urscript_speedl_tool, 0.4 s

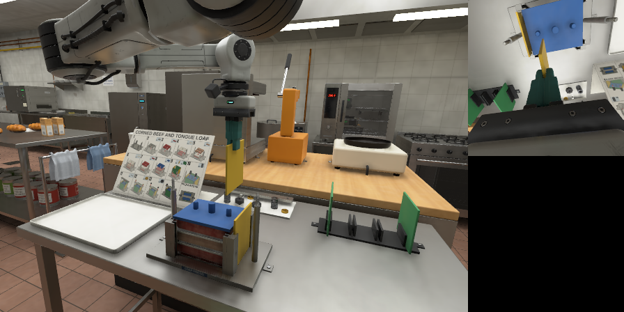R 2 109 612, 0 100 0, -92 0 39, 4. Base. Camera 400, 1 22 98, 100 -3 0

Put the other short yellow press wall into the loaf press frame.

speedl(in_tool([0.113, 0.202, 0.027, 0.00, 0.00, 0.00]), a=5)
rq_move(255)
set_base([0.000, 0.000, 0.000])
